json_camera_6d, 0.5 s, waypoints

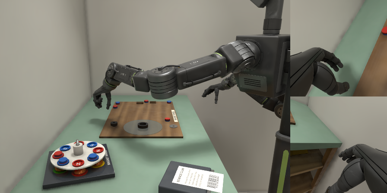R 390 14 1465, -35 91 23, -58 -40 71, 81, tips 13 -10 103, 18 89 104, 3 90 105, -11 90 102, -24 88 86. L -196 47 1140, 1 96 28, 87 12 -47, 33, tips 13 -17 104, 20 -63 106, 6 -62 105, -8 -33 56, -18 -33 50. Base. Camera 430, -1 -96 -27
{"right": {"position": [0.390, 0.014, 1.465], "rotation": [-0.736, -0.111, -0.667, -0.581, -0.402, 0.708], "gripper": 0.081, "thumb": [0.013, -0.010, 0.103], "index": [0.018, 0.089, 0.104], "middle": [0.003, 0.090, 0.105], "ring": [-0.011, 0.090, 0.102], "little": [-0.024, 0.088, 0.086]}, "left": {"position": [-0.196, 0.047, 1.140], "rotation": [0.484, -0.246, 0.840, 0.875, 0.125, -0.468], "gripper": 0.033, "thumb": [0.013, -0.017, 0.104], "index": [0.020, -0.063, 0.106], "middle": [0.006, -0.062, 0.105], "ring": [-0.008, -0.033, 0.056], "little": [-0.018, -0.033, 0.050]}, "base": [0.000, 0.000, 0.000]}

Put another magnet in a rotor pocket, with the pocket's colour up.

{"right": {"position": [0.391, 0.014, 1.465], "rotation": [-0.736, -0.112, -0.668, -0.581, -0.402, 0.707], "gripper": 0.081, "thumb": [0.013, -0.010, 0.103], "index": [0.018, 0.089, 0.104], "middle": [0.003, 0.090, 0.105], "ring": [-0.011, 0.090, 0.102], "little": [-0.024, 0.088, 0.086]}, "left": {"position": [-0.163, 0.018, 1.307], "rotation": [0.663, -0.206, 0.720, 0.749, 0.176, -0.639], "gripper": 0.033, "thumb": [0.013, -0.016, 0.104], "index": [0.020, -0.063, 0.106], "middle": [0.006, -0.062, 0.105], "ring": [-0.008, -0.033, 0.056], "little": [-0.018, -0.033, 0.050]}, "base": [0.000, 0.000, 0.000]}
